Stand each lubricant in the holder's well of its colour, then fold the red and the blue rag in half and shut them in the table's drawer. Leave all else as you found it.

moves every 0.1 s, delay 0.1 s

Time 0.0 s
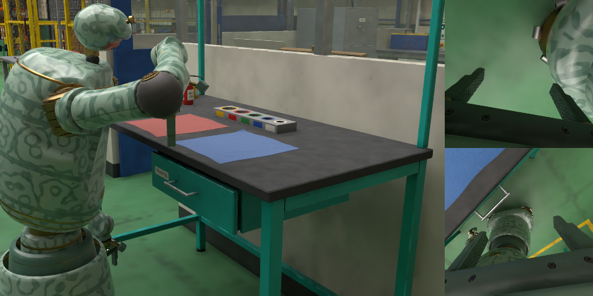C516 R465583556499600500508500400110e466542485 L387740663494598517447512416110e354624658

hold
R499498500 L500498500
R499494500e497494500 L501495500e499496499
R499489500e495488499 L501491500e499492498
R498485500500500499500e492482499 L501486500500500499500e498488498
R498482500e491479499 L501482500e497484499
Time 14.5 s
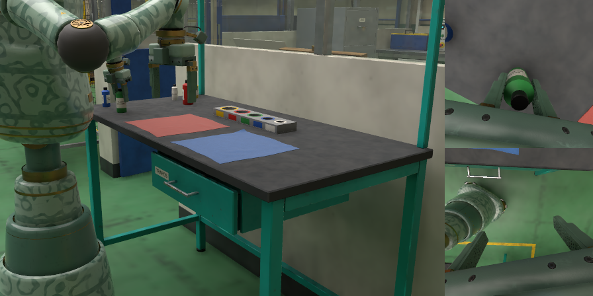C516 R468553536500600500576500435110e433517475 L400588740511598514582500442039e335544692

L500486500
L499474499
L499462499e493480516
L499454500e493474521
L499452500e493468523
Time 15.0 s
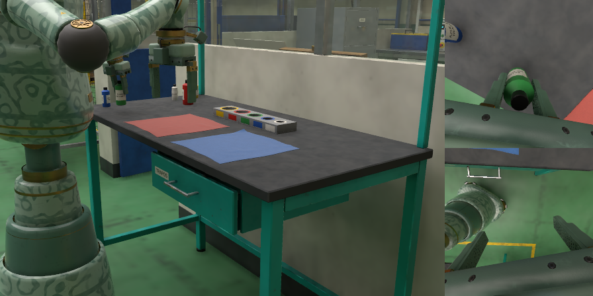C516 R468553536500600500576500435110e433517475 L400578740511598515582499442039e333539696

L500453500e494467522
L500457500e496469519
L500468500e499477514
L499479500500500501500
L499490500
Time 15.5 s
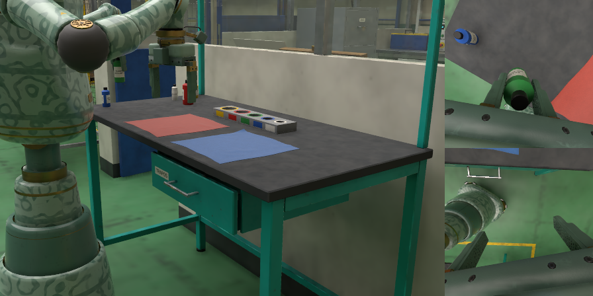C516 R468553536500600500576500435110e433517475 L400556740511598514582499442039e330524706

hold
hold
hold
B502502500
B506509500
B513520499
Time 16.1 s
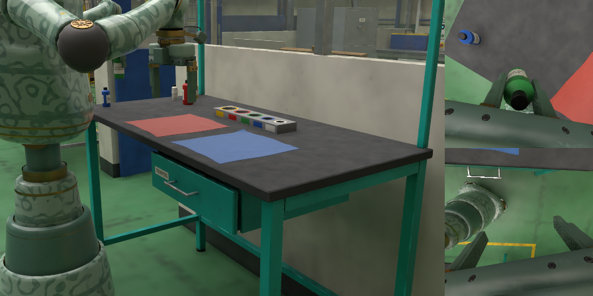C516 R469553536500600500576500435110e433517476 L400553740510598515582500442039e330522707

B520530499
L502502504 B526538499
B529543499
B531545498
B531545498
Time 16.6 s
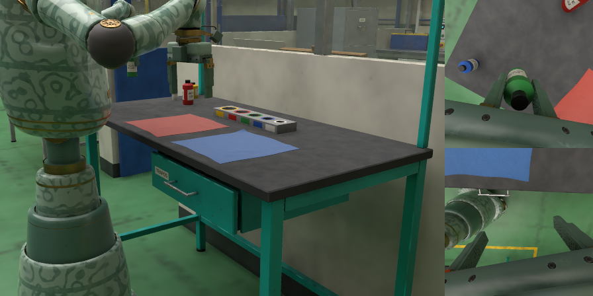C516 R479553555500600500576500435110e442517492 L412554759510598514581500442039e340522724

B530543498
B526538499
B521531499
B514522499
B507511499
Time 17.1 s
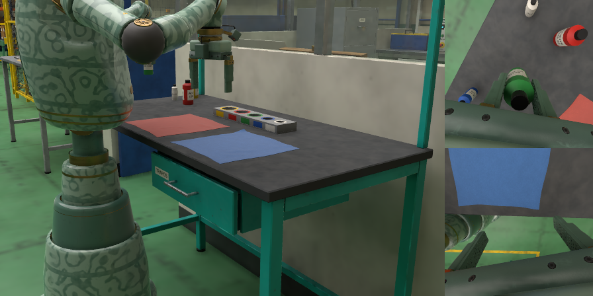C516 R492553575500600500575500434110e455517514 L425554780510598514581500441039e354522746

hold
hold
hold
hold
hold
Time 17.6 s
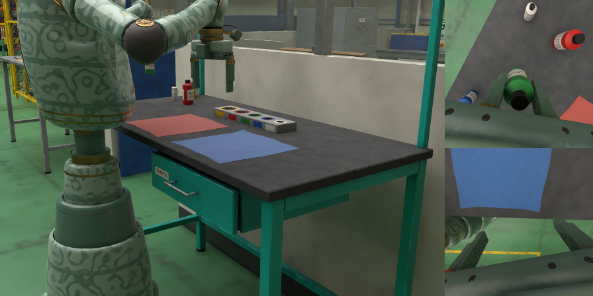C516 R492553576500600500575500434110e456517516 L425553781510598514581500441039e355522749

Le503506499
Le507515497
Le510521495
Le512521495
L502500498e511516497
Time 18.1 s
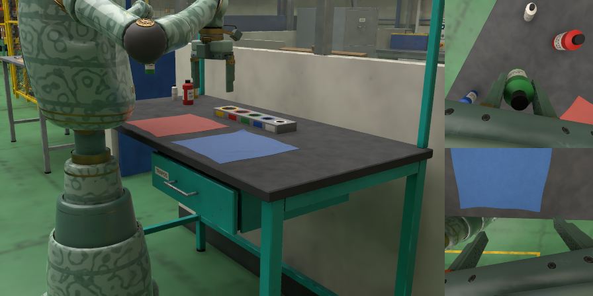C516 R492553576500600500575500434110e456517516 L426553781510598514581500441039e358527748

L508501493500501500500
L517503485500503500500
L528505476500505500500
L535506469500506500500e517496514
L539507465500506500500e522496516
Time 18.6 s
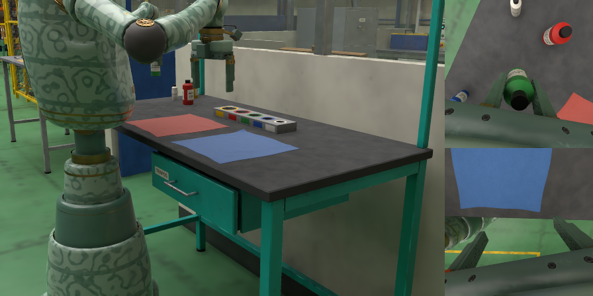C516 R492553576500600500575500434110e456517516 L434555774511598514578501437039e363530749

L542507464499506499500e527494519
L542507463499506499500e532491520
L542508463499507499500e536488521
L543507463500507499500e541485521
L542507463499507499500e545484519
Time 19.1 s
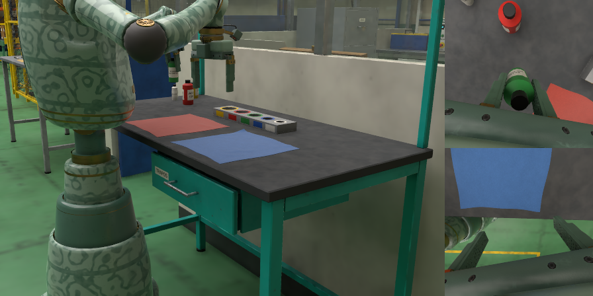C516 R492553576500600500575500434110e456517516 L455560754512598513571501429039e378526759

L541507464499506499500e548486515
L539507466499506499500e549493508
L538506467499506499500e548505499
L538506467499506499500e547518490
L540507465499506499500e549528481
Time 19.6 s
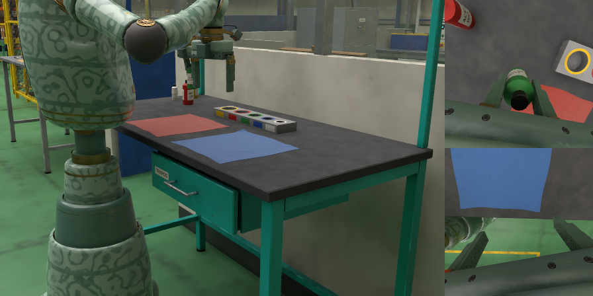C516 R492553576500600500575500434110e456517516 L475564736513599511563501422039e403521765

L542507463500507499500e550530475
L543507462500507499500e550527470
L543507462500507499500e548523467
L543507462500507499500e545520464
L543507462500507499500e542516461
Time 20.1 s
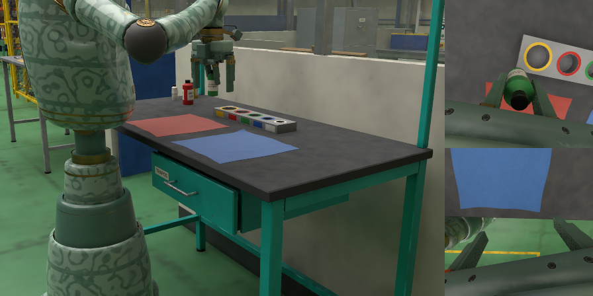C516 R492553576500600500575500434110e456517516 L497569717514599510553501415039e428534751

L542507463500506499500e539513459
L542507463499506499500
L540507464499506499500
L539507465500506499500
L537508467500506499500
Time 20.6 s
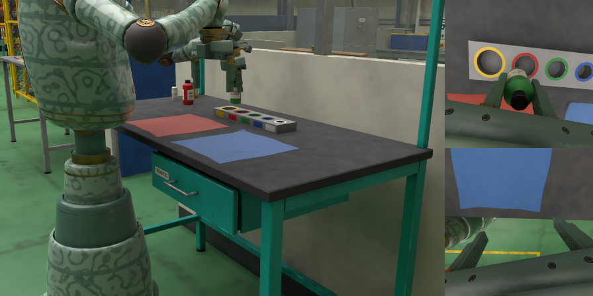C516 R492553576500600500575500434110e456517516 L518573698515599508544500410039e448540730

L533508470500506499500
L525507477500505499500
L516507485
L507504493
hold
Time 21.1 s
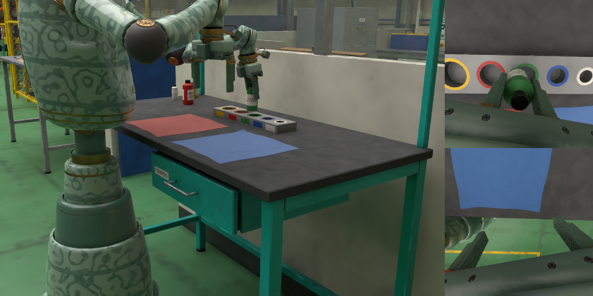C516 R492553576500600500575500434110e456517516 L531578686516598507537501407039e458538715

L500499499
hold
L500500499
L501500496
L503501493
L504502490
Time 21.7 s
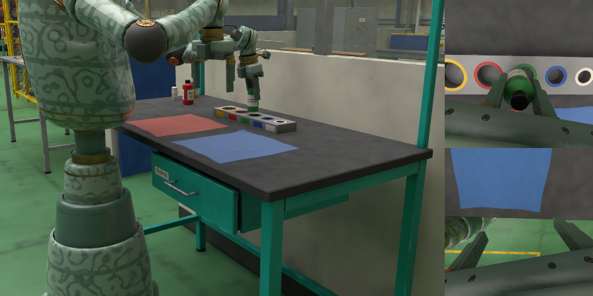C516 R492553576500600500575500434110e456517516 L531578685516598507537500407039e459538714

L504502491
L502501495
hold
hold
hold
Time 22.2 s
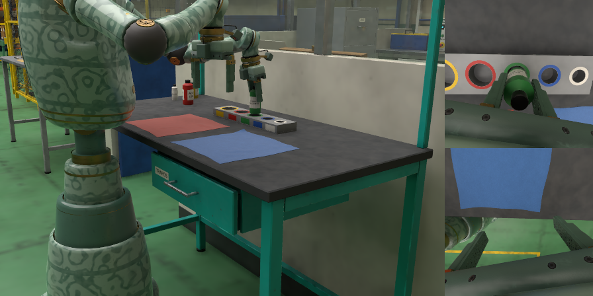C516 R492553576500600500575500434110e456517516 L533579682516598507537500407039e460537711

hold
L499500500
L499502500
L500504500
L500505500
L499504500
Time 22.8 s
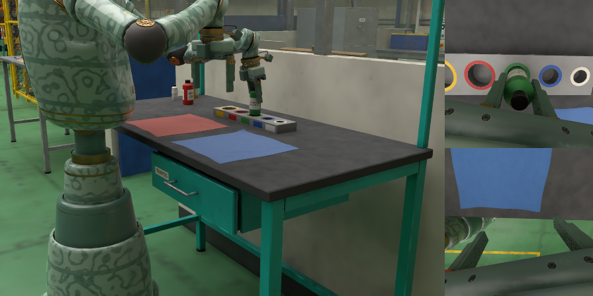C516 R492553576500600500575500434110e456517516 L533580682516598507537500407039e460538711

L499504500
L500503500
hold
hold
L499499500
hold
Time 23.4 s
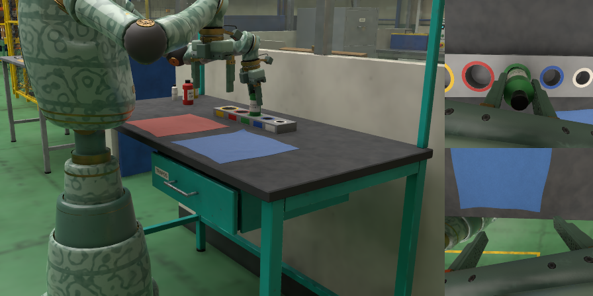C516 R492553576500600500575500434110e456517516 L533582682516598507537500407039e460538710

L499502500
L500507500
L500511500
L500512500
L499509500
hold
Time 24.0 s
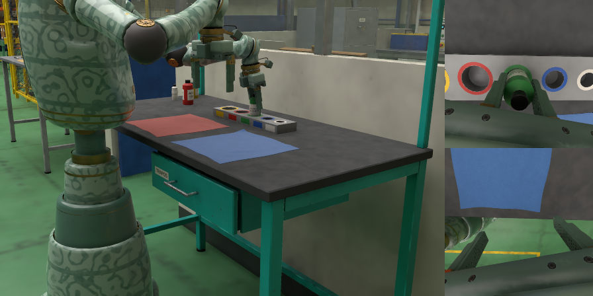C516 R492553576500600500575500434110e456517516 L533586682516598507537500407039e459539710

L499501500499500500519
hold
L499500501500500500500
hold
L500496500
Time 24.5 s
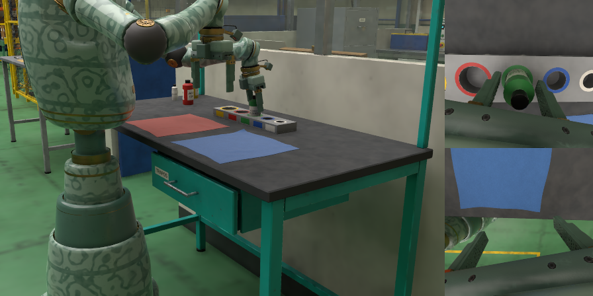C516 R492553576500600500575500434110e456517516 L533587682516598506537500407058e459540710

L500489500
L500477500
L499463500
L495457507
L487459518501499499500
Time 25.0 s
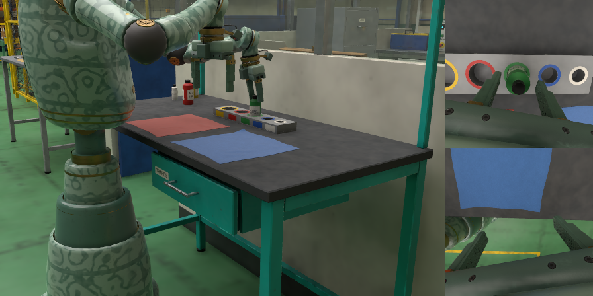C516 R492553576500600500575500434110e456517516 L532576682517598506537499407058e460538711

L478471529501498498500
L471486538502497498500
L468497543502496498500
L467500544502496498500
L466501544501496498500e464504537
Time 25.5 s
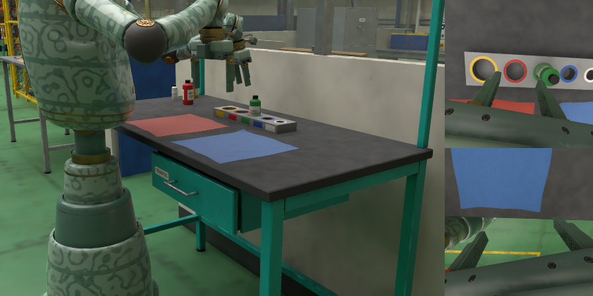C516 R492553576500600500575500434110e456517516 L520566700521597509541500409058e452538727

L466501544501496499500e462503534
L467501544502497498500
L467501545502497498500
L467501544502496498500
L467500544502496498500e456491527
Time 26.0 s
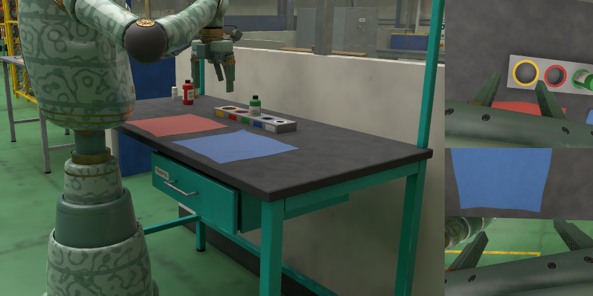C516 R492553576500600500575500434110e456517516 L504566723525596513547500412058e432539746

L467500544502496498500e454490524
L467501544502496498500e452486522
L467501544502496498503e452483519
L467500543502496498500e452484514
L467500542502497498500e453490506
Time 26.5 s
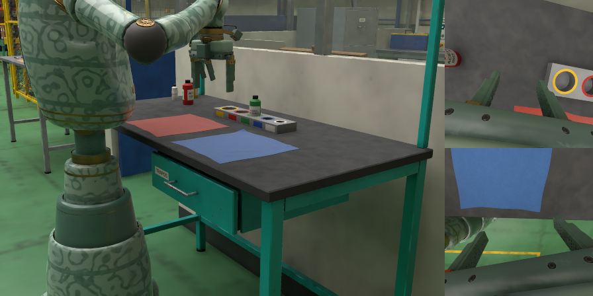C516 R492553576500600500575500434110e456517516 L487566747528594518553500415061e408532759

L468500543502497498500e456499498
L468500544502496498500e459508490
L467501544502496497500
L466501544502496498500
L466501544502495498500
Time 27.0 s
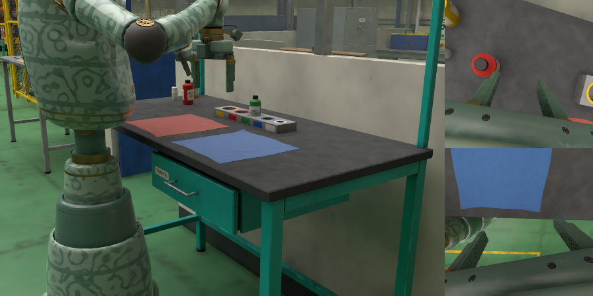C516 R492553576500600500575500434110e456517516 L471566769532592522557500418061e385533757

L467501544502495498500
L467502544502496498500e482513483
L467503543502496498500
L467503542502496498500
L471509538502496498500
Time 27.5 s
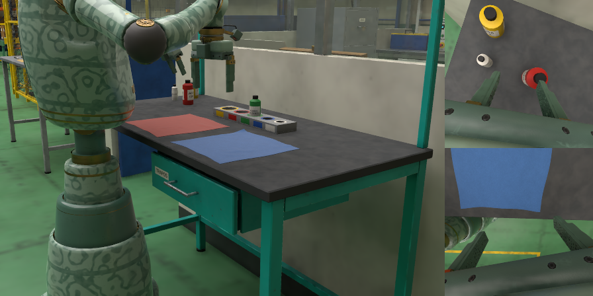C516 R492553576500600500575500434110e456517516 L454566793534590527563500422061e373538750

L476520530502497498500
L485526519501498499500
L493523508
L498516502500499500500
hold
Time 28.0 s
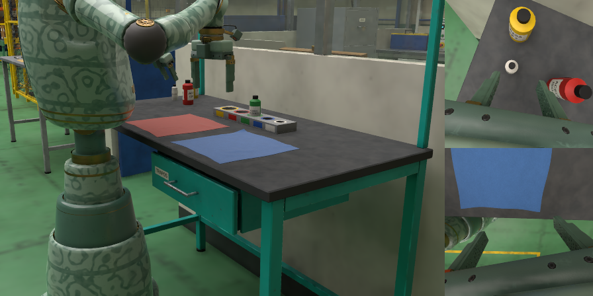C516 R492553576500600500575500434110e456517516 L446575805536588530565500424061e371542744

L500502499
hold
hold
L502503503
L504506508
L508511515
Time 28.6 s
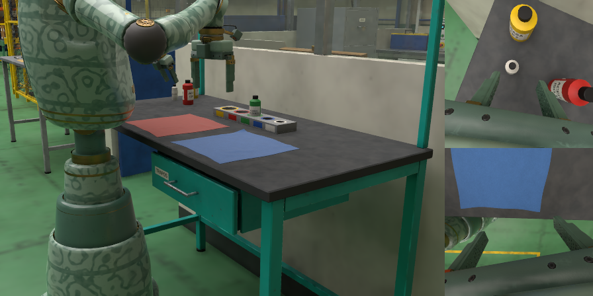C516 R492553576500600500575500434110e456517516 L447577805535588530566500425061e372543744

L510517520
L510522519
L507524515
L504520508
L501514503501500500461
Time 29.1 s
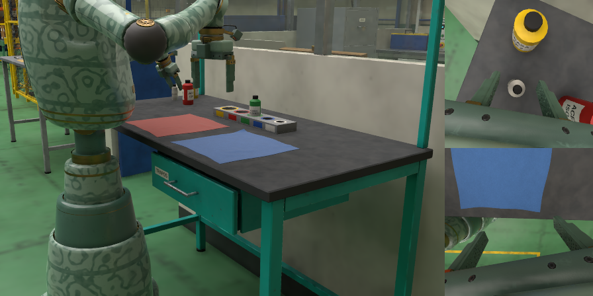C516 R492553576500600500575500434110e456517516 L451587814535589530566500425061e379544747

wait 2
L500499500
hold
L500499500500500500495
L500498500
L500492500e501501500
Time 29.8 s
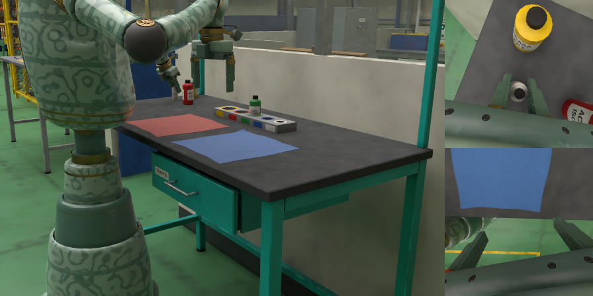C516 R492553576500600500575500434110e456517516 L451590814535588531566500425026e381545746

L500483500
L501468498
L502454496
L506448490500501500500
L511449483500502500500
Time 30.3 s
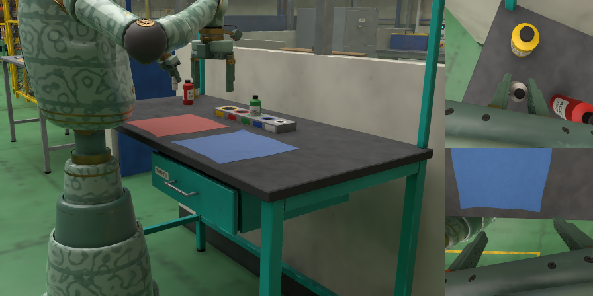C516 R492553576500600500575500434110e456517516 L452575813535588531566500425026e379542749

L518456473499503500500
L524465465499504500500
L529476458499504500500
L531486454499504500500
L532494452499505500500
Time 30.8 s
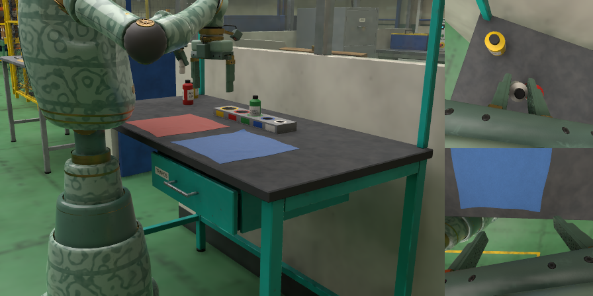C516 R492553576500600500575500434110e456517516 L463556796537588529561500421026e379534755

L532498451500505500500e514493508
L532500451500505500500
L533500451499505499500
L533501451499506499500
L533501451499506499500e530482514
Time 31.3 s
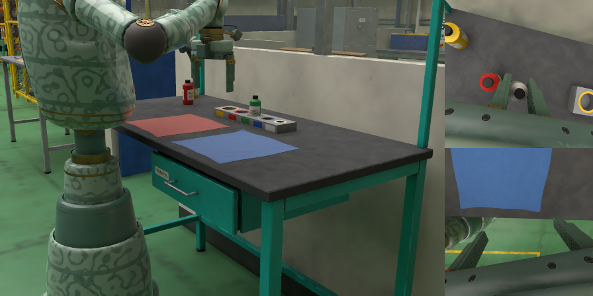C516 R492553576500600500575500434110e456517516 L479556771539588526555500416026e387528760

L533501451499505500500e536483512
L532500451499505500500e541493505
L531500452499505500500e544509495
L532501451499505499500e546523485
L533500451499505499500e548527478
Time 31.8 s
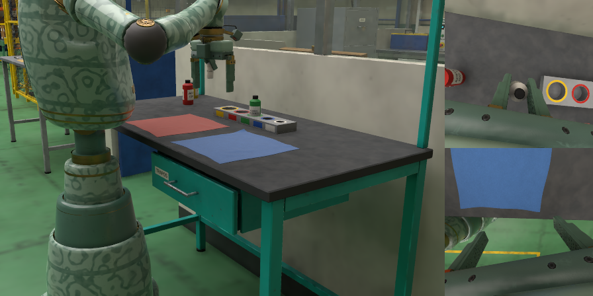C516 R492553576500600500575500434110e456517516 L495557746541589522547500412026e407524764

L533500451500505499500e548525473
L533500451500505500500e547521471
L532500451500505500500e545517468
L532500451500505499500
L531500452500505499500
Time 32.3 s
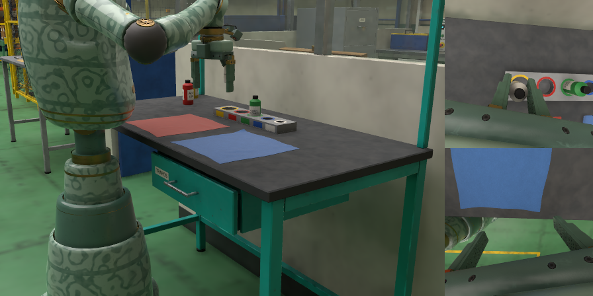C516 R492553576500600500575500434110e456517516 L512557720543589518539500408026e431536749

L531500452500505499500
L531500452499505500500
L531500453499505500500
L531500453500505499500
L532501452500505499500
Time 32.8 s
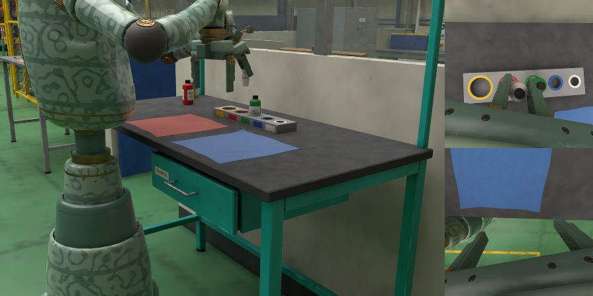C516 R492553576500600500575500434110e456517516 L528557694544589514531500405026e451538729

L531501452500505499500
L531502454499505499500
L530504455499504499500
L528509457499504499500
L526514459499504500500
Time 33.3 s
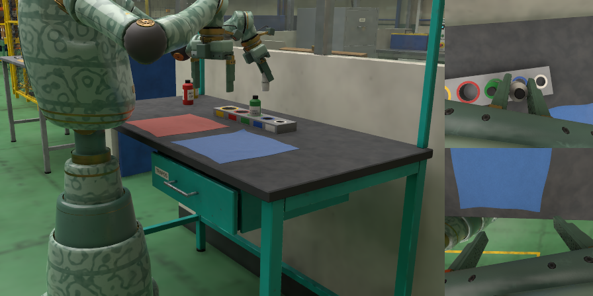C516 R492553576500600500575500434110e456517516 L544559669545588511523500403026e464533708

L523521465499504500500
L520527472500503499500
L514534481500502499500
L508536488499502499500
L503532495
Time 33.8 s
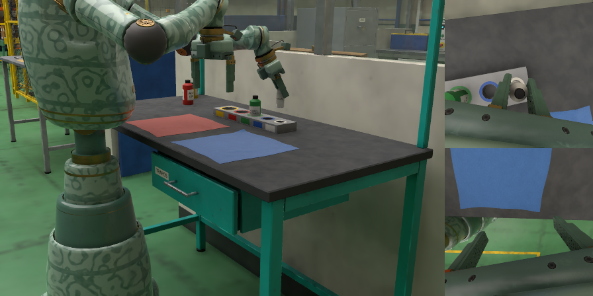C516 R492553576500600500575500434110e456517516 L554572654546588509518501402026e469527690

L501524499
L500513501
hold
L499501501
hold
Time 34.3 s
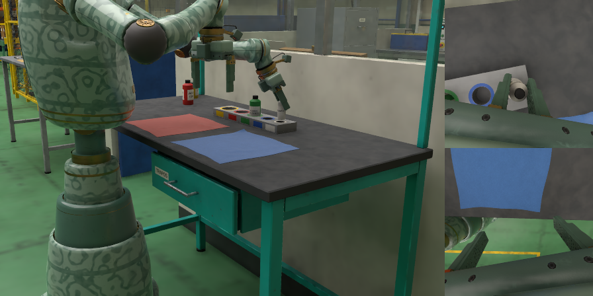C516 R492553576500600500575500434110e456517516 L555580653546588508517500401026e468528687

hold
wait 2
L498501500
L497502500
L497502500
L498502500
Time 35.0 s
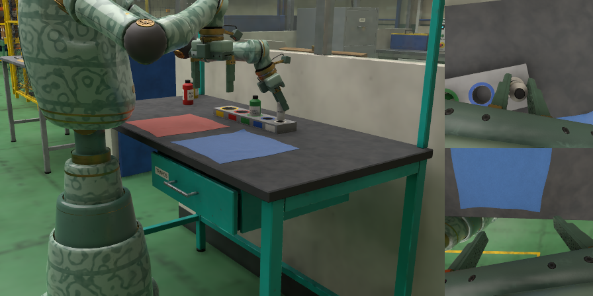C516 R492553576500600500575500434110e456517516 L554581653546588508517500401026e468529688

L499503500
L500504500
L500505500
hold
L499501500
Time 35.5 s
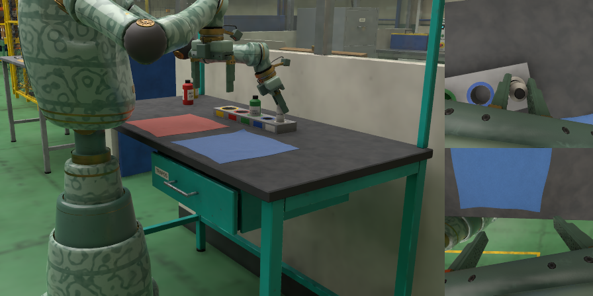C516 R492553576500600500575500434110e456517516 L554583653546588508517500402026e468530687

hold
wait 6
L499504500
L499510500
L499513500
L500512500
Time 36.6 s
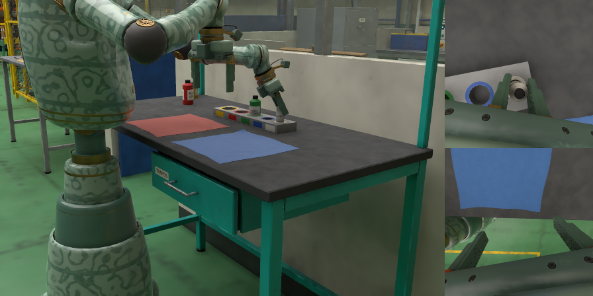C516 R492553576500600500575500434110e456517516 L554586653546588508517500402026e467530687

L500507500
L499502500500500500519
hold
hold
hold
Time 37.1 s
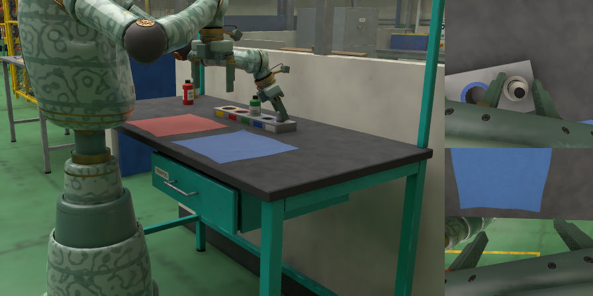C516 R492553576500600500575500434110e456517516 L554589653546588508517500402045e467531686

L500498500
L500492500
L500483500
L499468501e504495511
L497456504500499500503e505493516
